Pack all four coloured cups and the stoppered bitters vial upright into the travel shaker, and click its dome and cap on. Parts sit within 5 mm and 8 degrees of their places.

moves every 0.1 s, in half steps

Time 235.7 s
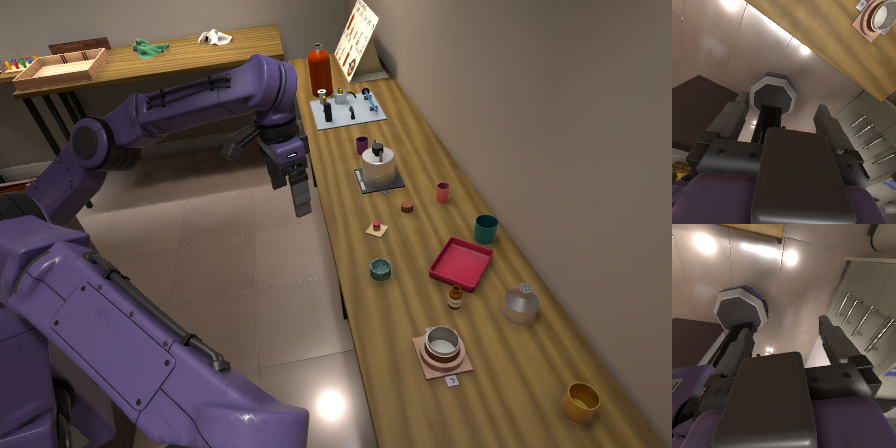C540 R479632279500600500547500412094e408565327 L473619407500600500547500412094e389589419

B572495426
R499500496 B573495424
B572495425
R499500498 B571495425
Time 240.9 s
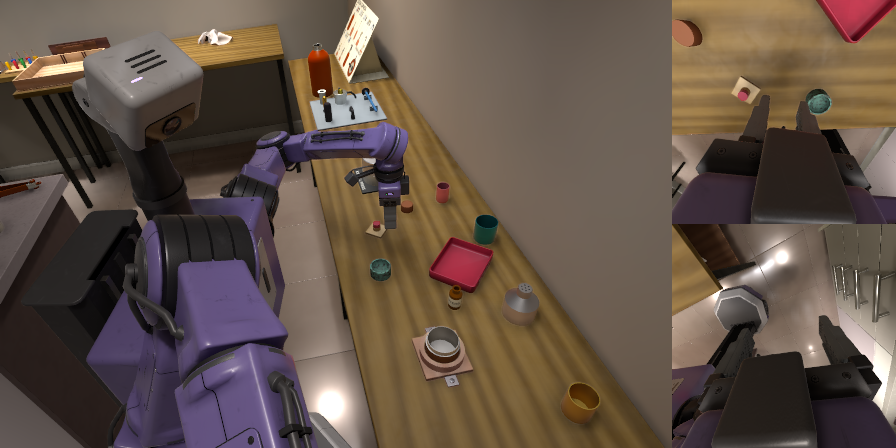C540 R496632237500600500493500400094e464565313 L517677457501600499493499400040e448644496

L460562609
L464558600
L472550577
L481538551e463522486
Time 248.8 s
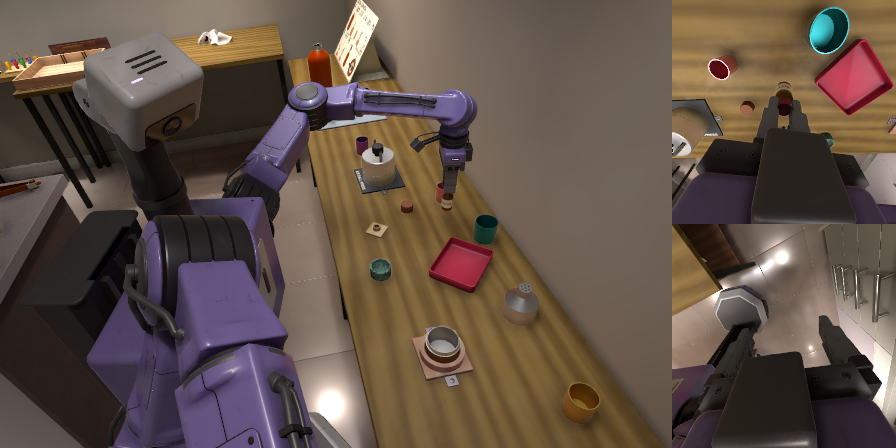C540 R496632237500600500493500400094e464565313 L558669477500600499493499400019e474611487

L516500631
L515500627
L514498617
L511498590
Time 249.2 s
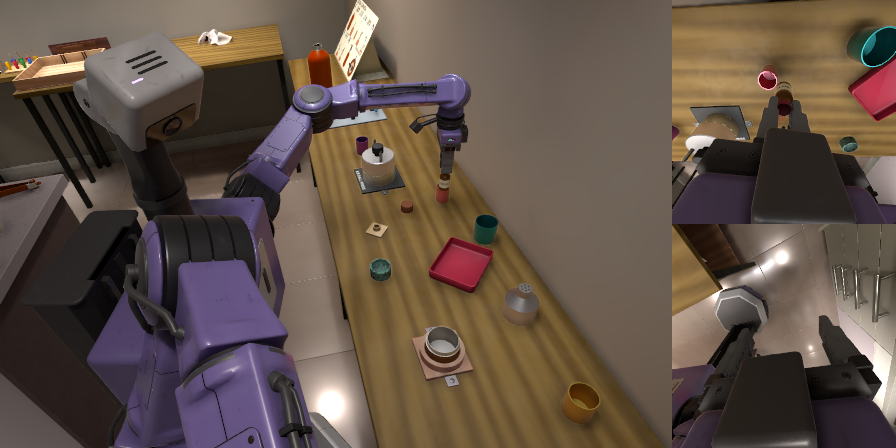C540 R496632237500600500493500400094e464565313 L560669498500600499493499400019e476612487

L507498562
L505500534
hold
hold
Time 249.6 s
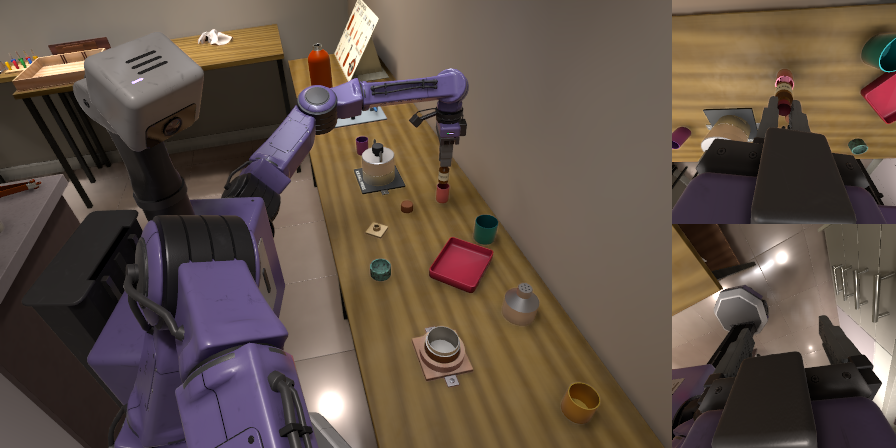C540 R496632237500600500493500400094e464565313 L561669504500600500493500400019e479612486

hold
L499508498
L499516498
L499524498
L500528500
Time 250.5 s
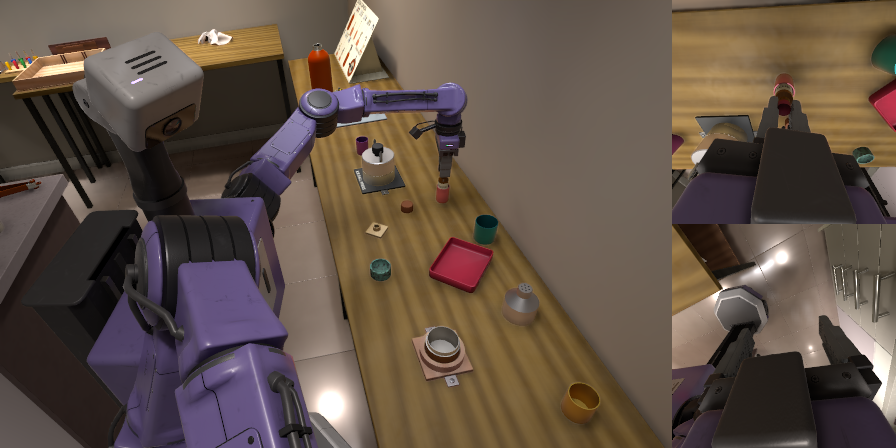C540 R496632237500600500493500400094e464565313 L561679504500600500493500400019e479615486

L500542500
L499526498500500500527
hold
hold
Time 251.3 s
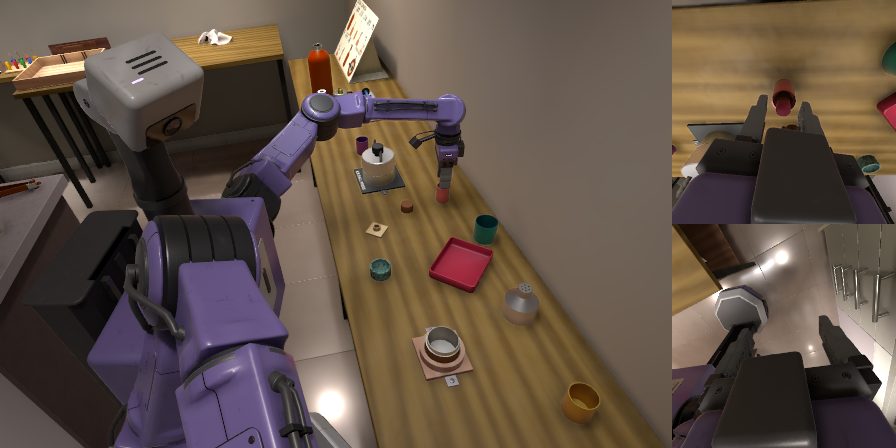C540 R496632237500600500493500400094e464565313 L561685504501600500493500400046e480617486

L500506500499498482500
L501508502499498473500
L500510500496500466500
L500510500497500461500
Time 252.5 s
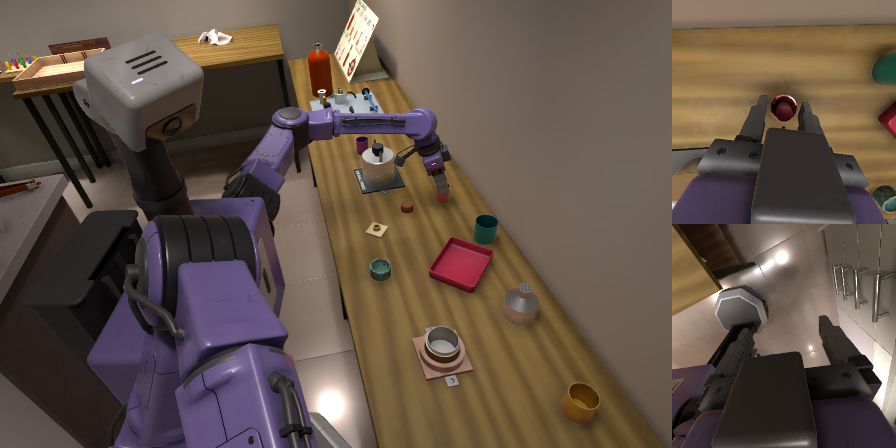C540 R496632237500600500493500400094e464565313 L561689504534594498494500400046e460629496

hold
L500500500500500500486
hold
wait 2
L499496498500500500494
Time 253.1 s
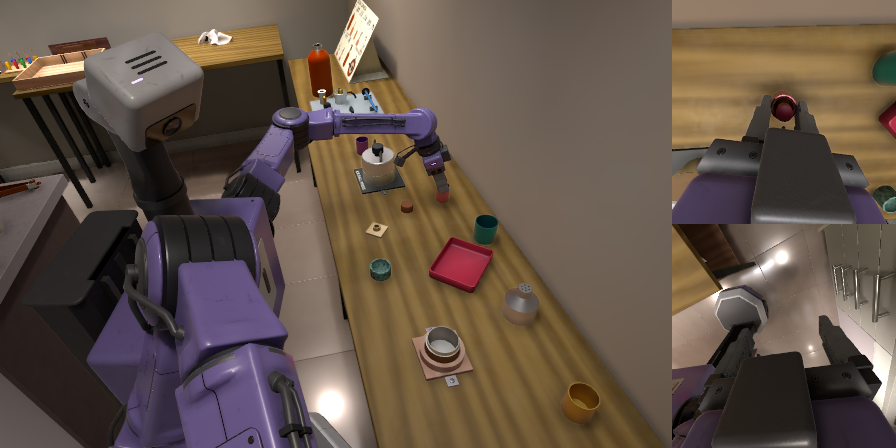C540 R496632237500600500493500400094e464565313 L561689504534594498494500400036e460628496

L498486501
L498470501
L499440502
L497412503
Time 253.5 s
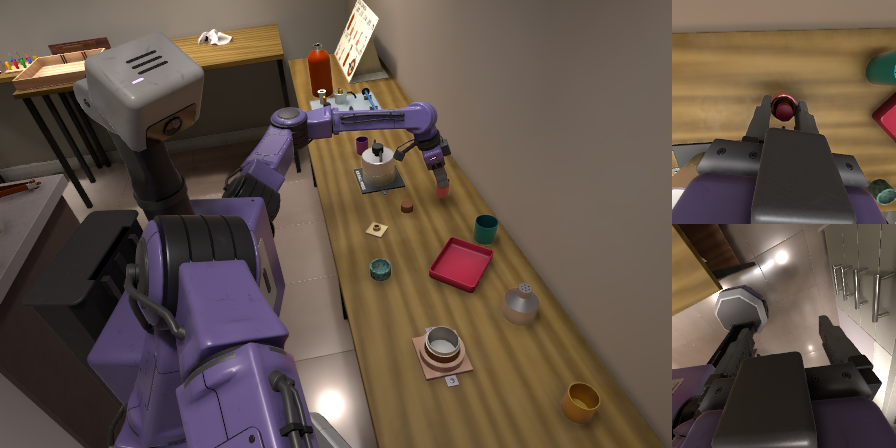C540 R496632237500600500493500400094e464565313 L561683504534594498494500400036e459629496

L492388509
L486380516
L479378529
L472386541500498500500
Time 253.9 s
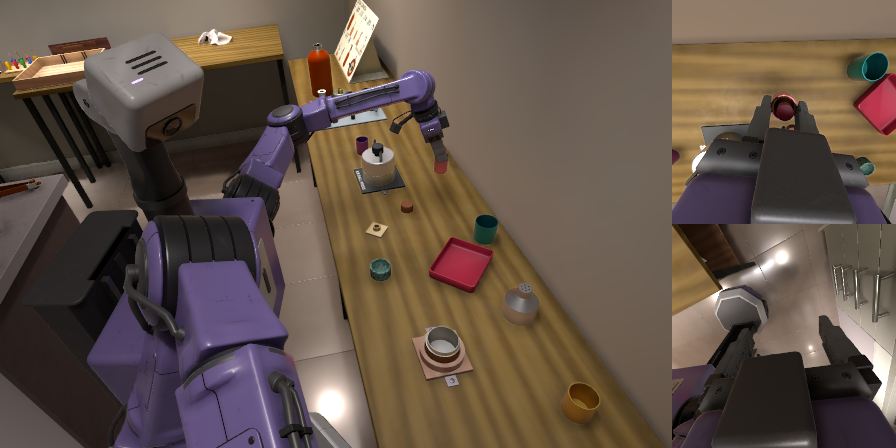C540 R496632237500600500493500400094e464565313 L559662508534594498494500400036e458627496

L463404554500488500500
L455424563500476500500
L449450571501466502500
L446472580501460502500
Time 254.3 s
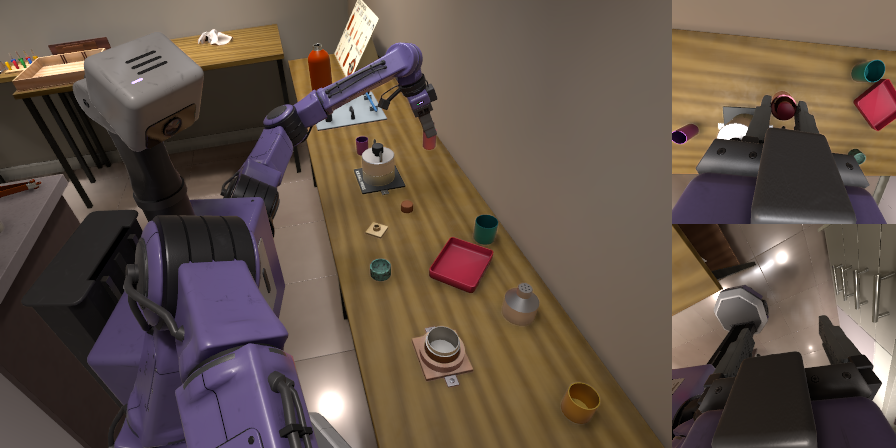C540 R496632237500600500493500400094e464565313 L551650518534594502508500400036e456627496

L438490590501458502500
L431502601500458500500
L426508606500460500500
L422512607502462499500
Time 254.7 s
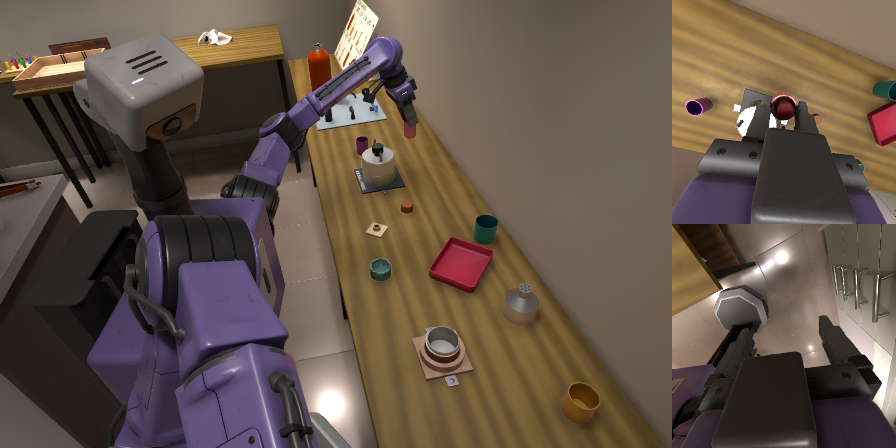C540 R496632237500600500493500400094e464565313 L539650536533594510532499405036e453632497

L422512607502462501500
L422512607502462501500e482512501
L423512609501460502500
L421512610501462502500
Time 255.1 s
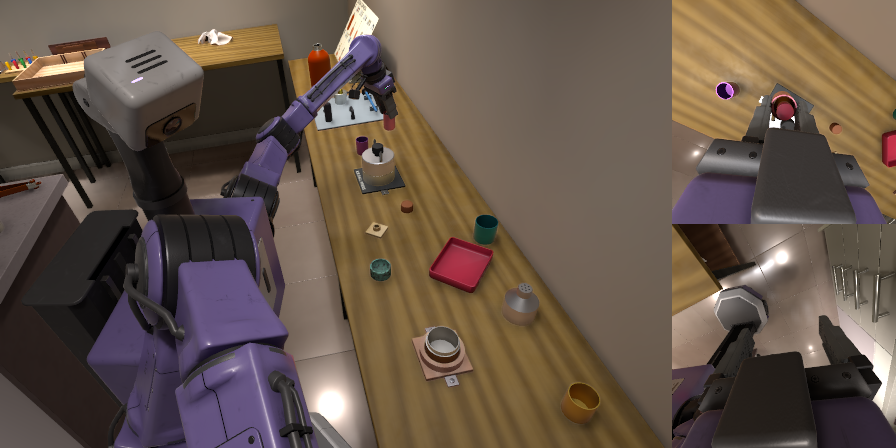C540 R496632237500600500493500400094e464565313 L526652554529594517553499415036e450635497

L420516608501462502500
L424522605502462499500
L430536597502460499500
L436550589502460501500
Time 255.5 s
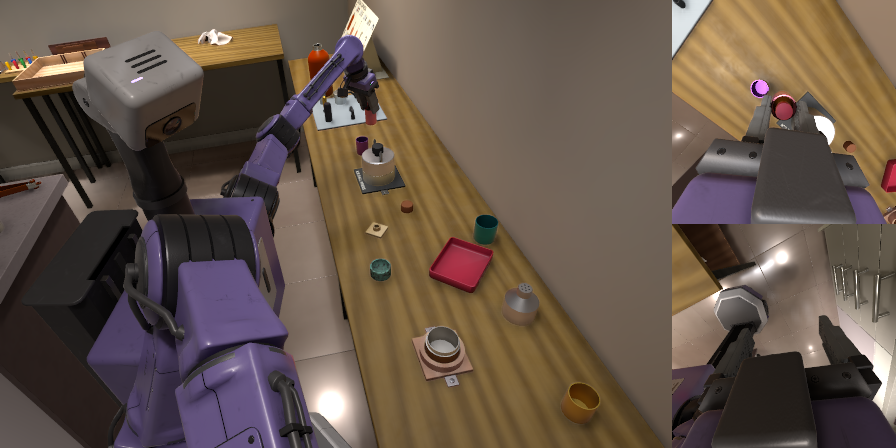C540 R496632237500600500493500400094e464565313 L513657572525594523570499429036e450634497

L449570571502470501500
L461580553
L478574531
L488556516
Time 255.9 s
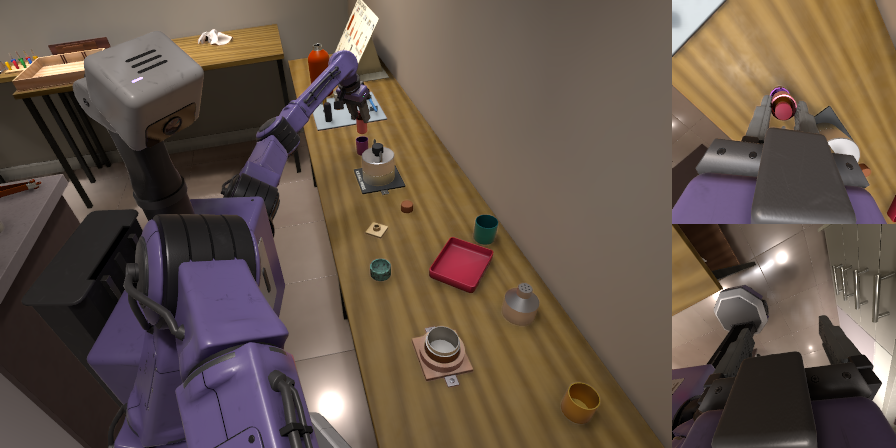C540 R496632237500600500493500400094e464565313 L507670581522594526577500436036e450635497

L495530505
hold
hold
hold
L500500500
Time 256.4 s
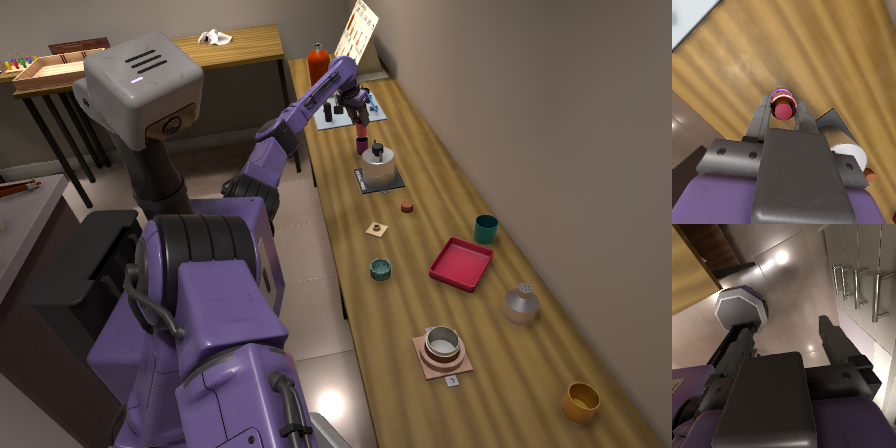C540 R496632237500600500493500400094e464565313 L506672581522594527577500436036e449636497

L500502500
L499508498
L499514496
L497520497
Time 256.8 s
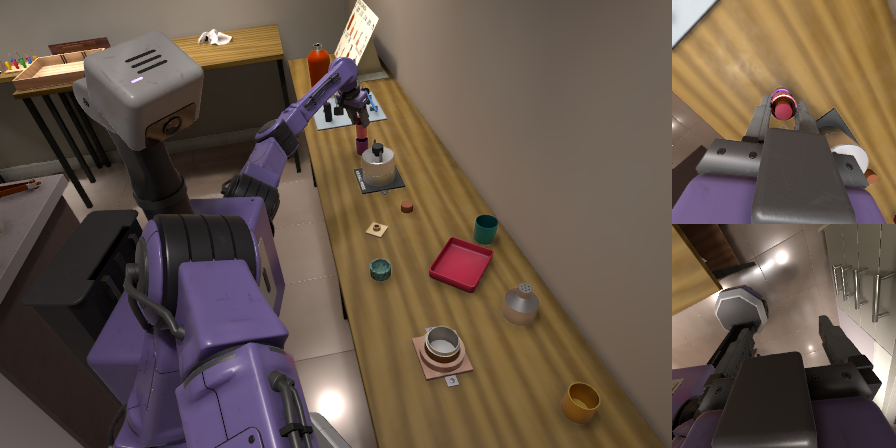C540 R496632237500600500493500400094e464565313 L506673581521594527577500437036e449637497

L499524498
L500534500
L500544500
L500550500
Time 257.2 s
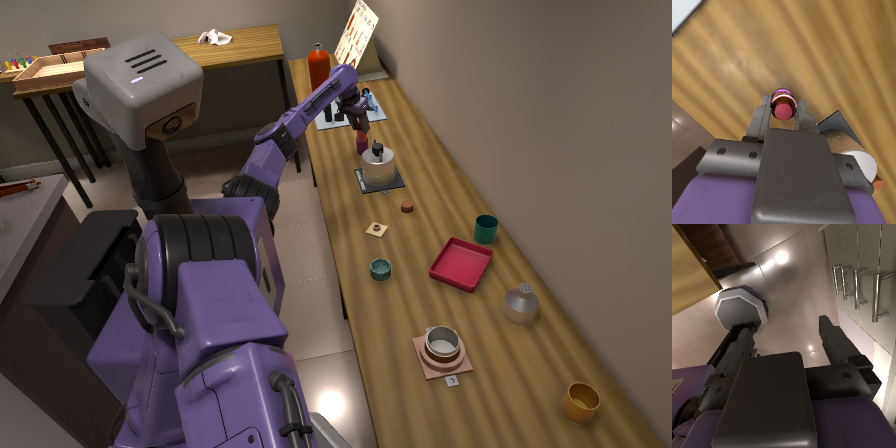C540 R496632237500600500493500400094e464565313 L506679581521594527577500436036e448639497

L499550498
L499538498
L499522498500500500517
L500508500
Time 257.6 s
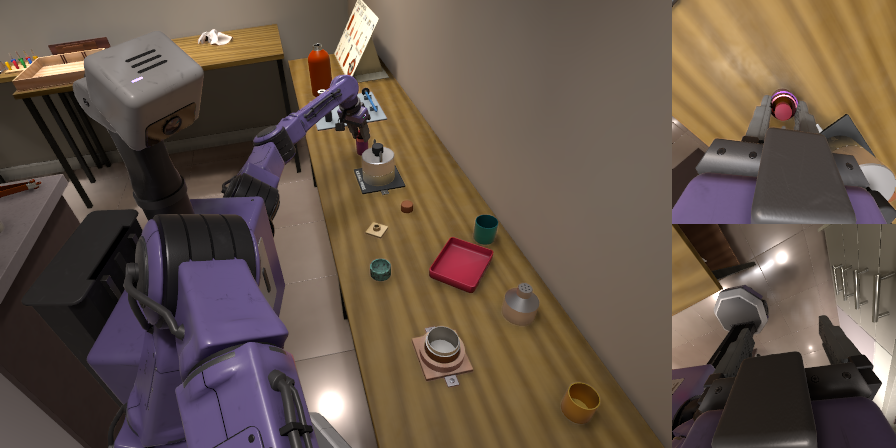C540 R496632237500600500493500400094e464565313 L506687580521594527577500437047e447640497

L500502500
hold
hold
L500506500
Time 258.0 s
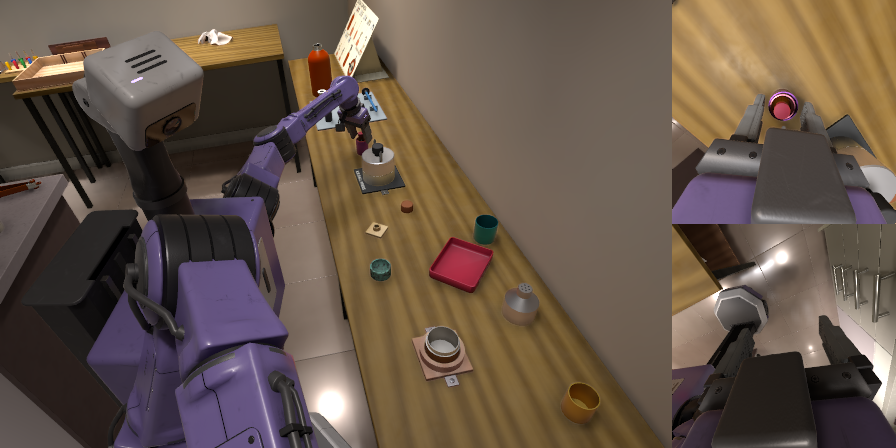C540 R496632237500600500493500400094e464565313 L506687581521594527577500437053e447640497

L500512500
hold
L498508501
hold
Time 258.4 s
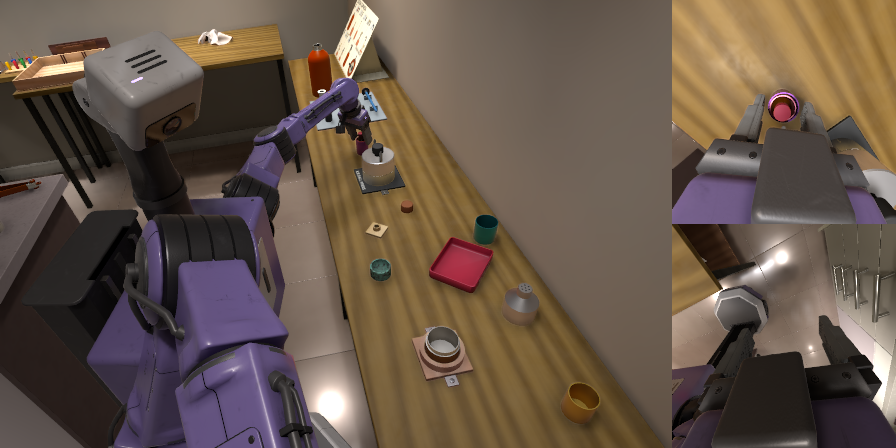C540 R496632237500600500493500400094e464565313 L506689581521594527577500437053e447640497

hold
hold
L499498498500500500485
hold
hold
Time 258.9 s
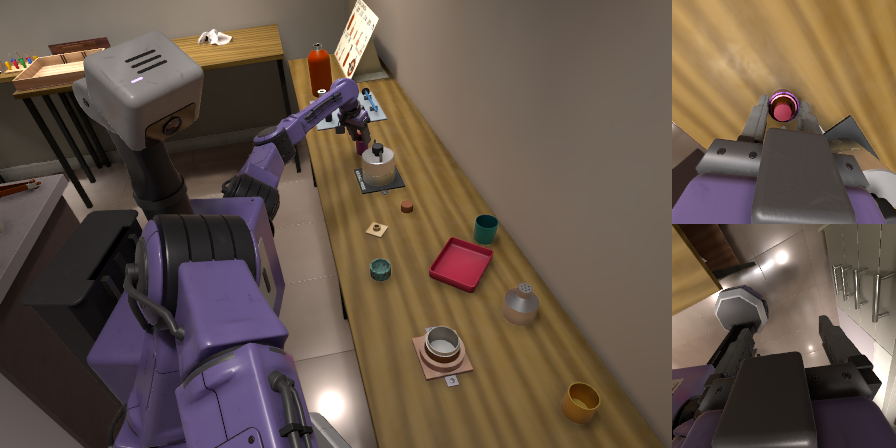C540 R496632237500600500493500400094e464565313 L506689580521594527577500437042e447641497

L500500500
hold
L500500500500500500493
L500500500500500500504
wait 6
L500486500
L502468499
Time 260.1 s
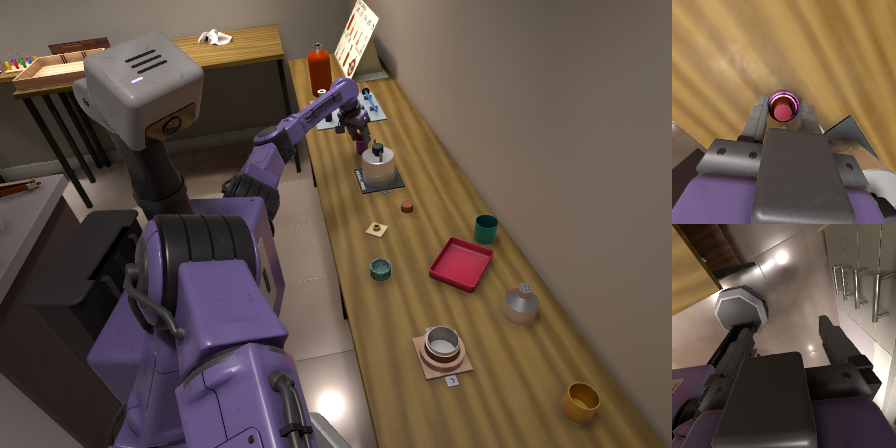C540 R496632237500600500493500400094e464565313 L506688581521594526577500437042e447641497

L503434497
L502406493
L504382484
L507374475
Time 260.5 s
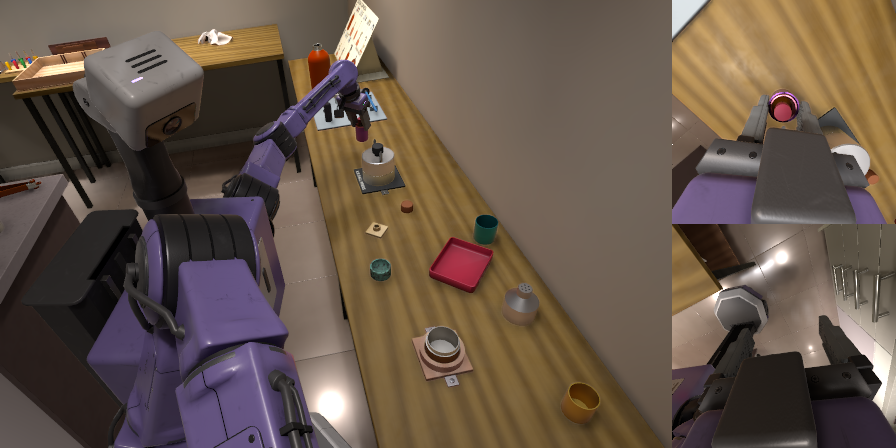C540 R496632237500600500493500400094e464565313 L507672579522594526577500437042e448638497

L514374461
L520382446500500500500
L528400423500508500500
L533422403500518500500
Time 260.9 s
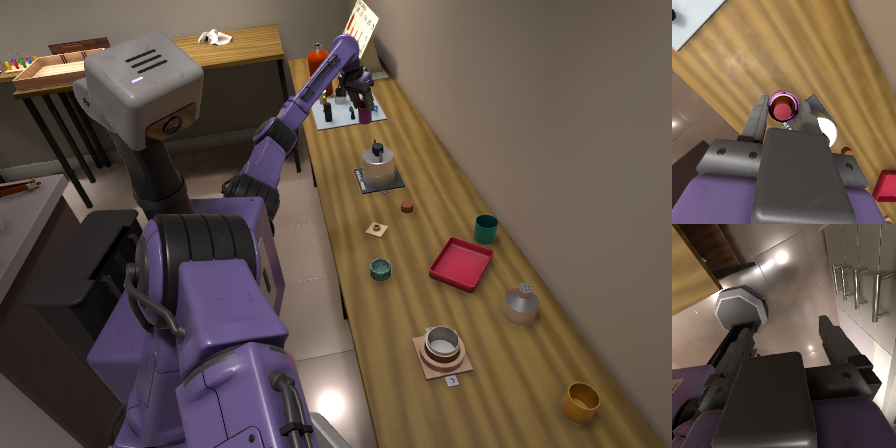C540 R496632237500600500493500400094e464565313 L510653569522594526576500435042e448635497

L540454385500524500500
L544480375498526501500
L544500371498524501500e478536496
L544506371498524501500e484532496
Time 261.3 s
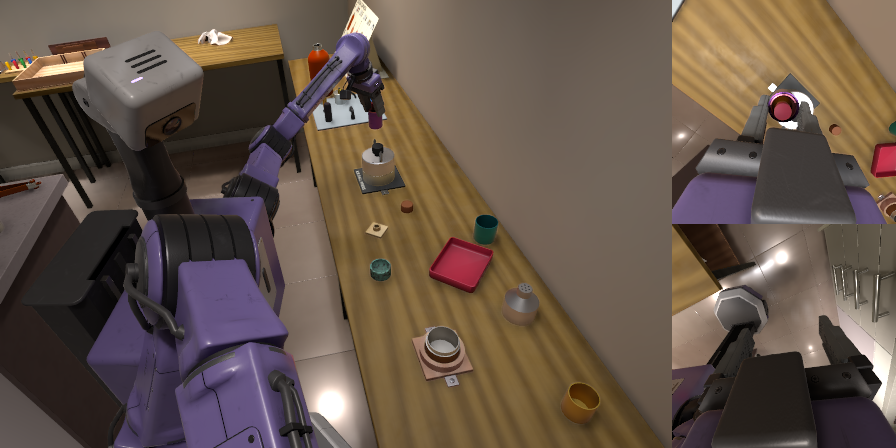C540 R496632237500600500493500400094e464565313 L518649548526594524566501425042e444641497

L546508370498522501500
L546508368498522501500
L546510368498520501500
L546510368498520501500
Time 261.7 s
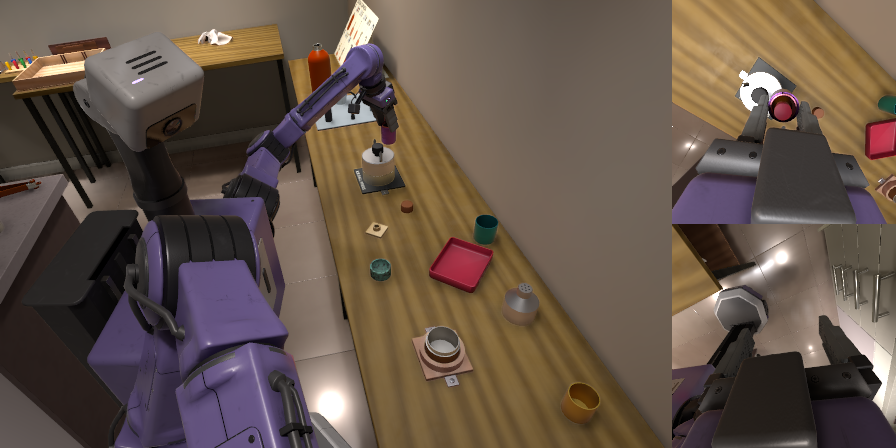C540 R496632237500600500493500400094e464565313 L526650526528594520556501417042e442644496

L546510368498520501500
L546510368498522501500
L546510368498522501500
L544510369498522499500
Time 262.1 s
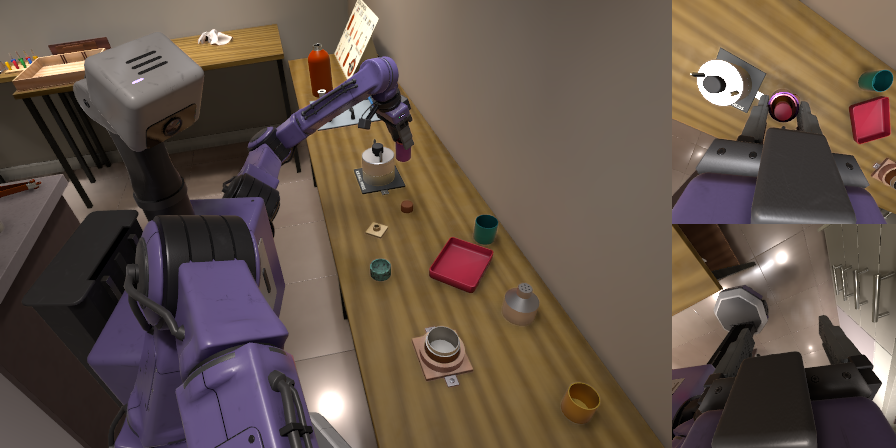C540 R496632237500600500493500400094e464565313 L534652504530594517546501411042e443641497

L543508367498522499500
L543508367498520501500
L544510369498520501500
L546510368498520501500
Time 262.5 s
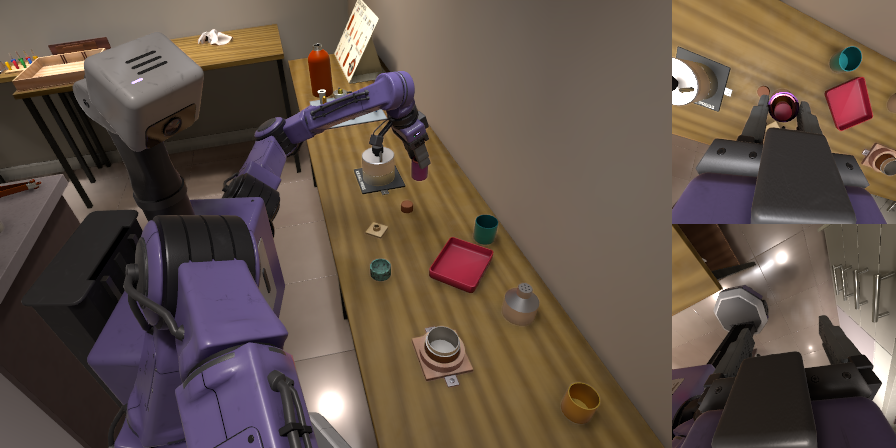C540 R496632237500600500493500400094e464565313 L541653482532594513535501406042e449635497

L544510369498522501500
L544508369498522501500
L544510369498522501500
L544510369498520499500
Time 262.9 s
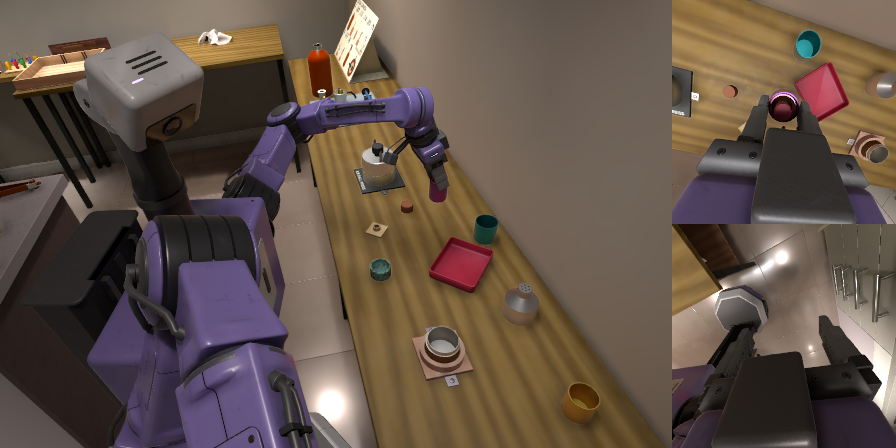C540 R496632237500600500493500400094e464565313 L549655460533594508523501403042e459625496

L544510369498520499500
L544508369498520499500
L544508369500522500500
L542510370500522500500
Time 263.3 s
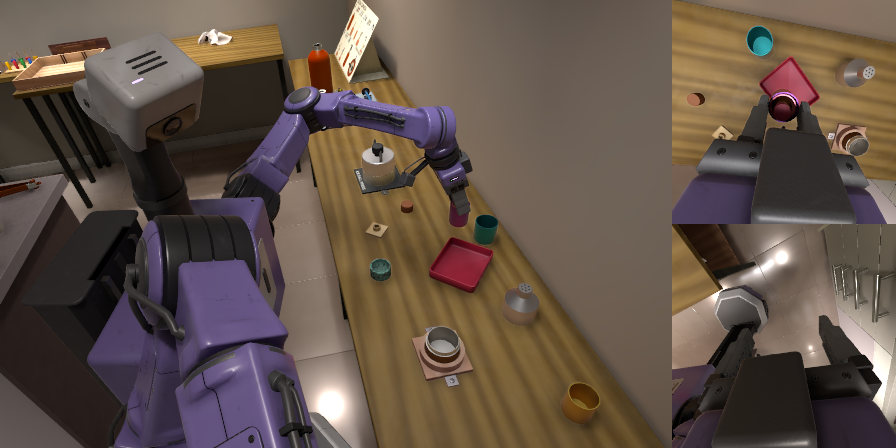C540 R496632237500600500493500400094e464565313 L557656437534594504511501401042e472614489

L542508370500520500500
L544508369498520499500
L544508369498520499500
L544510369498520499500e577474420
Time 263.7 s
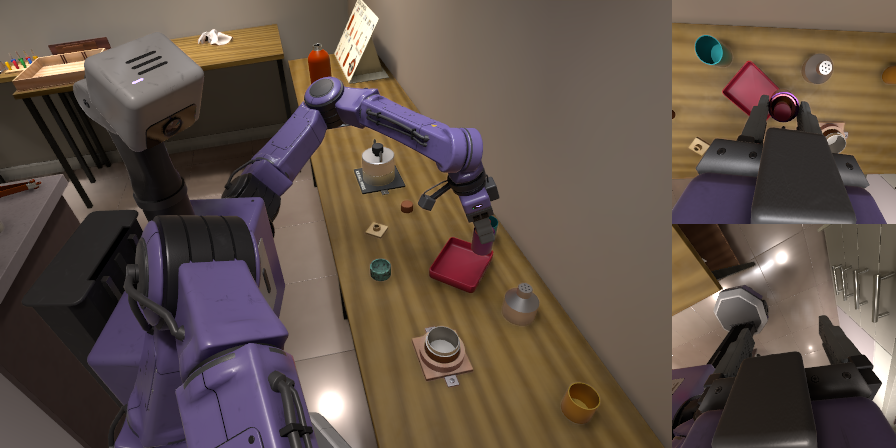C540 R496632237500600500493500400094e464565313 L565658415534594500499501400042e486605477

L542510370498520499500e575482414
L544508369498520499500e572490411
L543508372500522500500e566494404
L544508371500522500500e563502399
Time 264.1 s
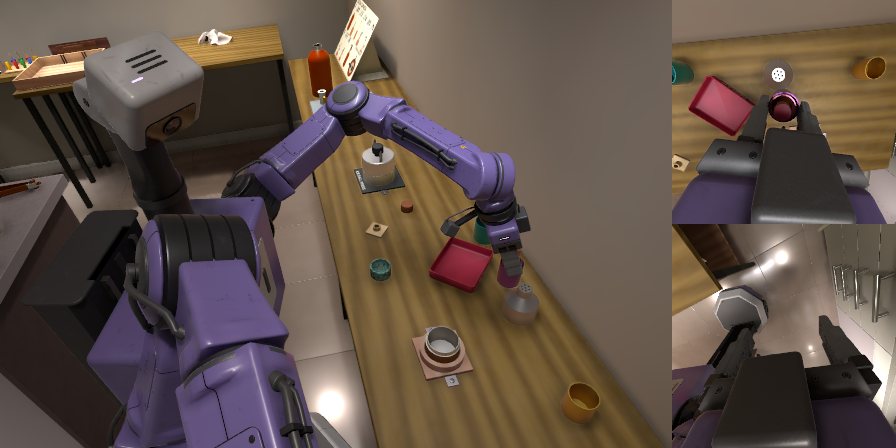C540 R496632237500600500493500400094e464565313 L572659393533594496487500401042e499602462

L542508370499522498500e558508396
L544508369498520499500e552514392
L542508370498520499500e545518387
L543510372498518499500e539526381
